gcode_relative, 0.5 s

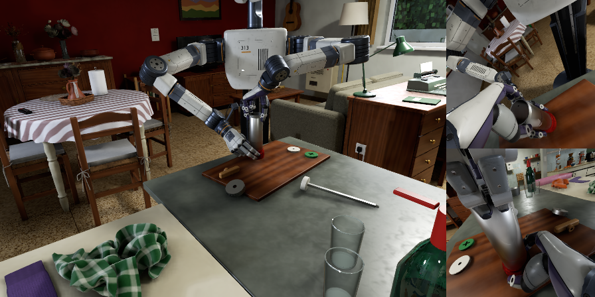R 429 -8 35, -11 74 -67, 99 15 1, 57, tips 16 11 125, 24 83 125, 6 82 125, -10 43 56, -22 41 51. L 429 -1 184, 1 -1 -100, 65 76 0, 46, tips 16 -15 124, 24 -77 126, 6 -76 126, -10 -43 56, -22 -41 51. Base. Camera 1582 -23 519, -92 -9 -37, -8 100 -4

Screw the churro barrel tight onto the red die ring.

T1 G91 G1 X0.0 Y0.0 Z0.0 A0.0 B0.0 C0.0 S41.9
T1 M100 (thumb) -1.1 -0.1 0.1
T2 G91 G1 X0.0 Y0.0 Z0.0 A0.0 B0.0 C0.0 S64.3
T2 M100 (thumb) 2.7 20.3 1.8
T2 M100 (index) -0.2 -15.9 0.8
T2 M100 (middle) -0.7 -16.4 1.3
T2 M100 (ring) 0.2 1.0 4.3
T2 M100 (little) 0.1 2.0 3.6
